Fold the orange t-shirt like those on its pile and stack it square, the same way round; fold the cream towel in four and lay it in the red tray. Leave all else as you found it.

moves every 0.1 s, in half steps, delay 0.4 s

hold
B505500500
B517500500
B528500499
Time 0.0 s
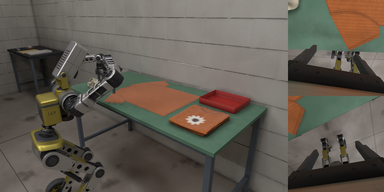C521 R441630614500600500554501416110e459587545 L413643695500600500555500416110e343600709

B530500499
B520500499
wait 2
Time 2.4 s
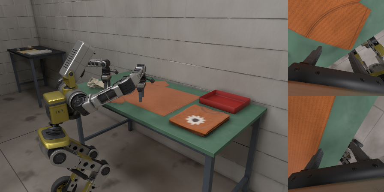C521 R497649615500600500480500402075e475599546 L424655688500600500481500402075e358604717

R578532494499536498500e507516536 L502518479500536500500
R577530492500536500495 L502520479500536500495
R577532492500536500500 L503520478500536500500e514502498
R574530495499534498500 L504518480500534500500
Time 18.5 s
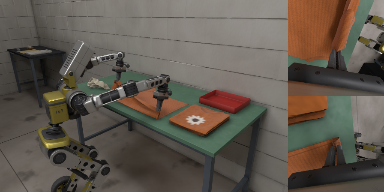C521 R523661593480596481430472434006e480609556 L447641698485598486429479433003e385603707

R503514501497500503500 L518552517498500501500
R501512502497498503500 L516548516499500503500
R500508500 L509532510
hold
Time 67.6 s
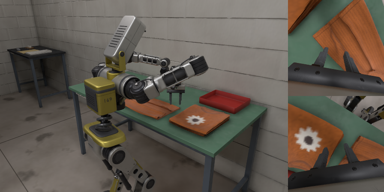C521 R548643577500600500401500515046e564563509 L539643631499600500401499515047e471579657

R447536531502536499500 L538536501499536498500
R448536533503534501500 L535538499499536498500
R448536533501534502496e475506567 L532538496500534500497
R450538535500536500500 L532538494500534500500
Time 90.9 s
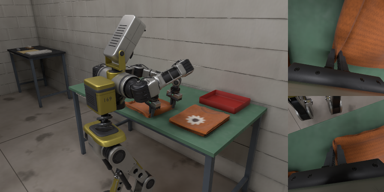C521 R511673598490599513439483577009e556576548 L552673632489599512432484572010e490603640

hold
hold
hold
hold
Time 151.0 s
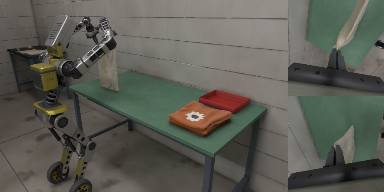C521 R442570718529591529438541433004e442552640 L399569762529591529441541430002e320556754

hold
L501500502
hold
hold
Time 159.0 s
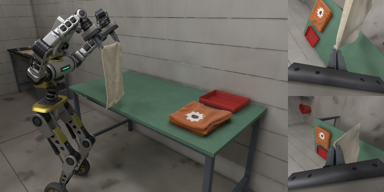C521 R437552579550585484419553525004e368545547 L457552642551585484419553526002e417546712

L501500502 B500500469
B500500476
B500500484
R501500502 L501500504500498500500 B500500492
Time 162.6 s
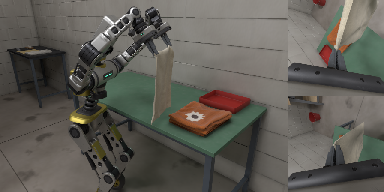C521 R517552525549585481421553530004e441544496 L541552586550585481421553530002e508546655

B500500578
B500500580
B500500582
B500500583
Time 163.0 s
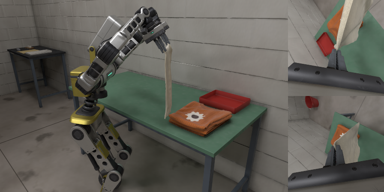C521 R530552546552585491416553515004e460544503 L540552611552585491417553514002e495546671

B500500584
B500500583
B500500581
B500500579
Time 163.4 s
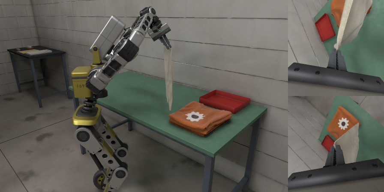C521 R539552575552585504415553494004e482544515 L534552640553585504416553494002e476546687

B500500575
B500500571
B500500566
B500500561
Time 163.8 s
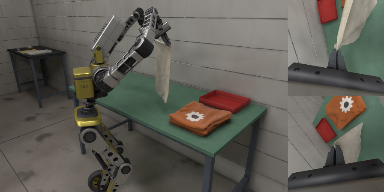C521 R541552605550585516419553473004e500544533 L520552667551585517420553473002e452546698

B500500555
B500500548
R501500497 B500500541
L502500499 B500500533
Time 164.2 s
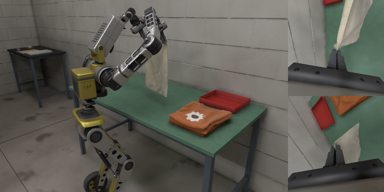C521 R537552630545585526427553457004e512544553 L503552686546585527427553457002e429546703

B500500524
B500500516
R501500497 L501500497 B500500508
hold
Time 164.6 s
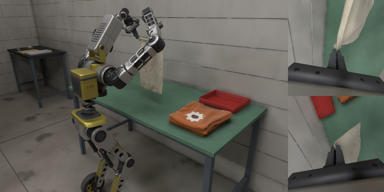C521 R531552646541585533433553447004e518544567 L490552697542585533434553448002e414546703

hold
hold
hold
hold
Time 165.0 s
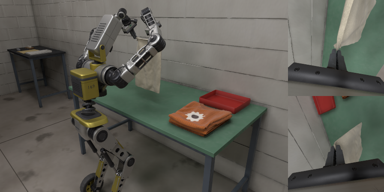C521 R529552650540585534435553445004e519544572 L486552700540585535436553445002e408546703

hold
L500500500
hold
hold
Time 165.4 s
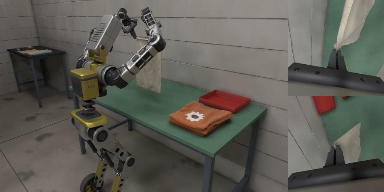C521 R529552650540585534435553445004e519544572 L486552700540585535436553445002e408546703

R517502520502498499500 L512502517502498499500
R533506538503498497500 L525506534501496497500
R540512546503496495500 L532512540501496497500
R537514545 L532514540503496497500
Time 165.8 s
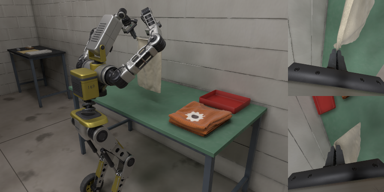C521 R529552650540585534435553445004e519544572 L486552700540585535436553445002e408546703

R536514541503496497500 L529514537505496496500
R535516539505496496500 L528518535503496495500
R535520537503496495500 L530520535503496495500
R535522537503496495500 L530522535503496497500
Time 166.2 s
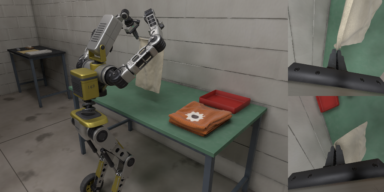C521 R536554658541584536437555445004e520546576 L491554706541584536438555444002e411547703

R535524537503496497500 L532524536503498497500
R534528535505498496500 L534528535503498497500e511512503
R534534535 L534532533503498497500
R532536530503500495500 L531536530503500497500
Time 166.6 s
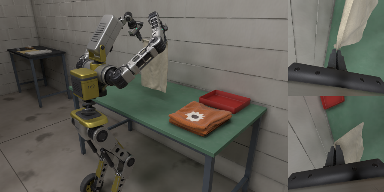C521 R543558666542582539440557444004e521548581 L498558714542582540441558444002e414550704

R521538519 L521540521
R503536503500498500500 L504538505
R484534482497498503500 L482534483497500503500
R467532469495500506500 L466532467494500506500
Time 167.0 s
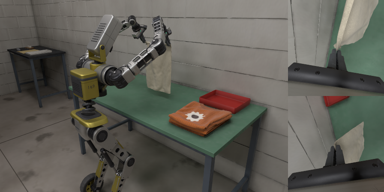C521 R551564674543580541442560445004e522552586 L505564721543580542442560444002e417553705

R461530462494500506500 L461530462492498507500
R460528460492500509500 L459528463492498507500
R460524460490500509500 L461524462492500509500e475498508
R460522460490500507500 L461520462492500509500
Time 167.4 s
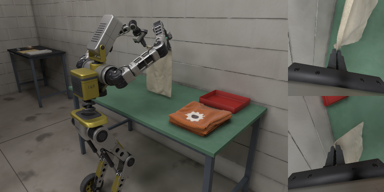C521 R550572673542581541442559444004e525556585 L504572720542581541441559444002e417557708

R460520460492500507500 L460520460492500509500
R461522462492500509500 L459522463492500509500
R463522462492498509500 L461522464492500509500
R463524463490498509500e501498477 L461524464490500509500
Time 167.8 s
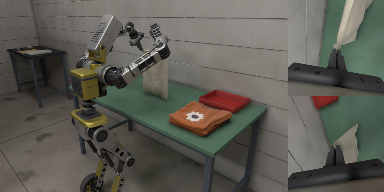C521 R542578665538585536438552441004e527557578 L496578712538585536439553441002e411558711

R463526463490500509500e502498479 L463526462490498507500
R463526463492500507500 L461526464492498507500
R463528463492500507500 L461528464492500509500
R463530463492500509500 L464530465492500509500
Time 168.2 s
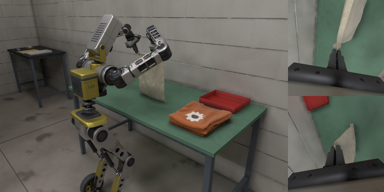C521 R533583657533589532436546438004e529558573 L487583704533589532436546439002e407559712

R464530465492500509500 L466530467492500509500e486502502
R466530465490500509500 L464530467492500509500
R466532467490500509500 L464532467492500509500
R467534469490500509500 L466536467490500509500
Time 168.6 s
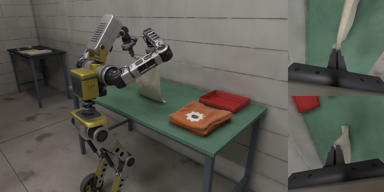C521 R525589649528592527434539436004e530558568 L479589696528592527434539436002e404560714

R469538468492500509500 L469536468490500509500
R469538468492500509500 L469536470492500509500
R467538469490500509500 L469538470492500509500
R469538470490500509500 L468540470492500509500
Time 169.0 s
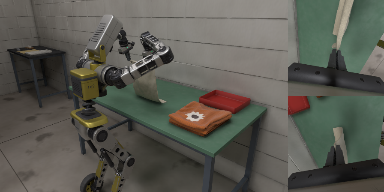C521 R517595642522595522431531434004e531560565 L472596689522595522432531434002e401562715

R469540470490500509500 L468540470490500509500
R469540470492500509500e503508491 L469540470490500509500
R469540470492500507500e501504491 L469538470492500509500
R469538470490500509500 L468538470492500509500
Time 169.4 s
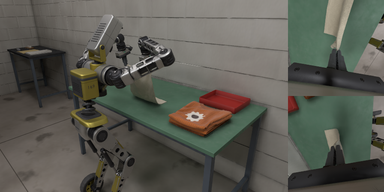C521 R511604635516597516430523433004e532563562 L465604683517597516430523432002e400564716

R469538470490500509500 L468540470490500509500e495510504
R470540472492500509500 L470540472490500509500
R470540472492500509500 L470538472492500509500
R472540471490500509500 L470540472492500509500
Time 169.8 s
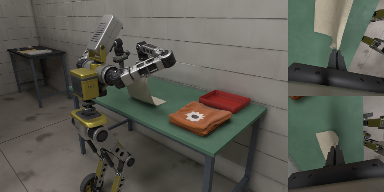C521 R504612629511599510429515432004e533565560 L458612676511599511429515431002e399567717

R471540469490500509500 L470540472492500509500
R473538473492498509500 L473538473492500507500
R482524483 L482524483
L494508495497500503500
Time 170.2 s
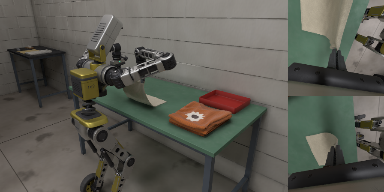C521 R497621622505600505428507431004e534568559 L452621670504600505428506431002e398570718

L500500500
hold
hold
hold
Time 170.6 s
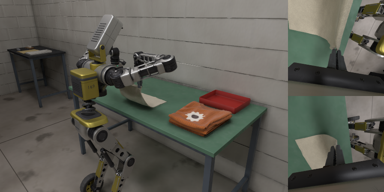C521 R493627618500600501428501430004e535572559 L447627665501600500428501430002e399573719

hold
hold
hold
hold
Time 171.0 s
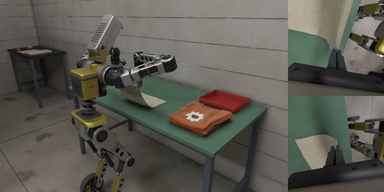C521 R493627618500600501428501430004e535572559 L447627665500600500428500430002e399573719

hold
hold
hold
hold
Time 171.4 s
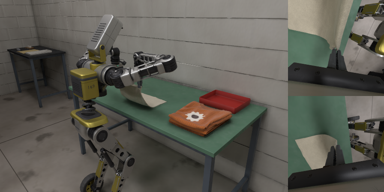C521 R493627618500600501428501430004e535572559 L447627665500600500428500430002e399573719

R514504512497502503500 L515504514499502503500
R527508525495502504500 L527508527497502505500
R532512530493500504500 L534512533495500506500
R532512530495500504500 L533514531495500504500e505512503
R532514528495502506500 L532514530495502504500e509510501
R530518528495502506500 L532516530495502504500e513510500
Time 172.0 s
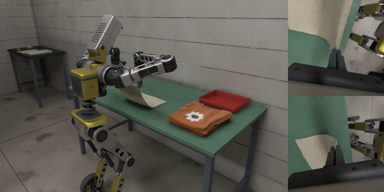C521 R494627619499600500428500431004e535572560 L448627666500600500428499431002e399574720

R530522528 L532520530497500503500
R529522526497500503500 L531524530497500503500
R529522524495500504500 L529524526497502505500
R527524527495500504500 L529524526497502503500
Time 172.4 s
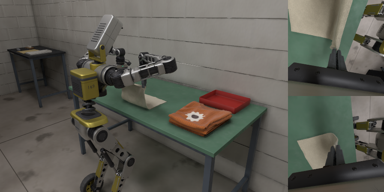C521 R501630625496600496427494432004e536575563 L455630673496600496427494432002e401577720

R527528527497502503500 L527526527497500503500
R527528525499502503500e500510519 L527528527497500503500
R526528523497500503500e500508519 L529528526497502503500
R527528525497500503500 L527530527
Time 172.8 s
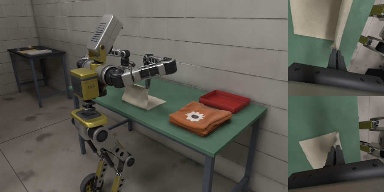C521 R507635631493600493427490432004e537578567 L462635679493599493427490432002e404580720

R527530525497502503500 L527530527499500503500
R527530525497502503500 L527530525497500503500
R526530523 L527530525497500503500
R524530524499500503500 L525532526
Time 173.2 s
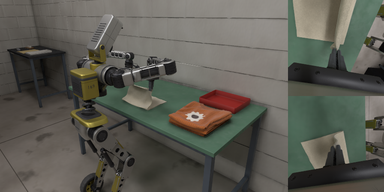C521 R513641636491599491427487433004e537581572 L469641685490599491427486433002e408583720

R524532524499500503500 L525530526499500503500
R524532524 L527530525
R524532524496500501500 L527530525498502501500
R525530526496502501500 L525532526498502501500e525514492
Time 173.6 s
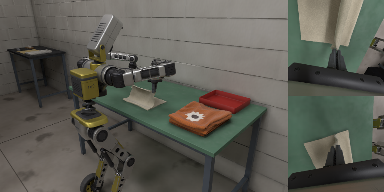C521 R519647642489599489427484434004e537584577 L474647690488599489427484434002e413587719

R525530526499502503500 L526532528499500503500e522510491
R527530525 L527530525499500503500
R527530525499500503500 L527530525
R527528527 L527530527498500501500
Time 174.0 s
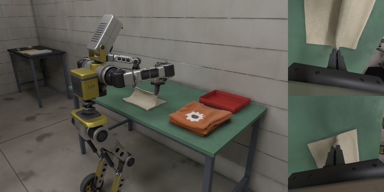C521 R524654647487598488427482434004e536588583 L480654696487598487427482434002e417591718

R527530525498500501500 L527530527
R526528523 L524528524
R515518514 L516516516
hold
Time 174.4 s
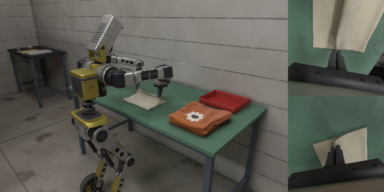C521 R530661653485598487427480435004e534593589 L486661701485598486427480435002e423594716

R500500500
hold
hold
hold
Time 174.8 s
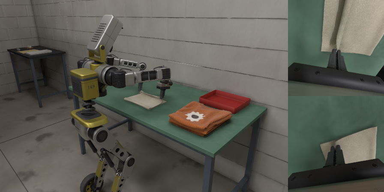C521 R535666657485598486427480435004e532597595 L491666706485598485427479435002e428598713

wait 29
R506506505498500501500 L502506506499500503500
R509510510 L506512513
R510514512499500503500 L507514517
R511512509 L507512515
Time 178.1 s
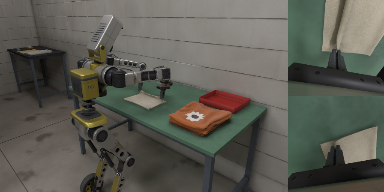C521 R535666657485598486427480435004e532597595 L491666706485598486427480435002e428598713

R511512509498500501500 L507512515
R512512511 L507512517499500503500
R512512511498500501500 L505512517
R511512509 L505512515
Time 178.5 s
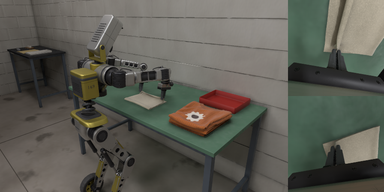C521 R537668659484598486427479435004e530598598 L492668709484598485427478435002e430599712

L503508510
R504502501
hold
hold
